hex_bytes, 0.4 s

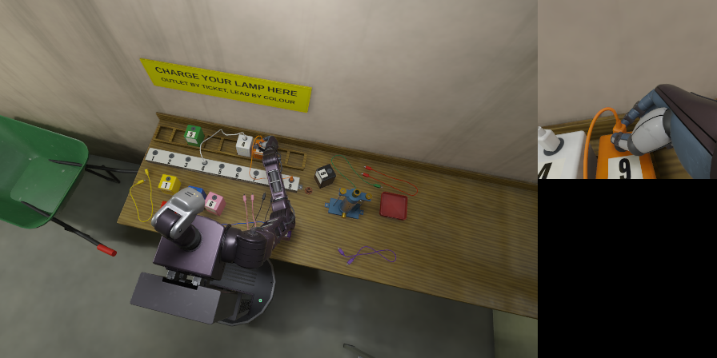R -46 1272 706, -53 71 46, 64 -1 77, 2, tips 16 28 105, 15 49 105, 6 38 53, -9 36 47, -18 35 43. Base. Camera 1387, -1 93 37, 100 1 0

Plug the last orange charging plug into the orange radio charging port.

7AE7EC85577E7FC779FEF7E8801802800800800800800800800800800800800800800800800
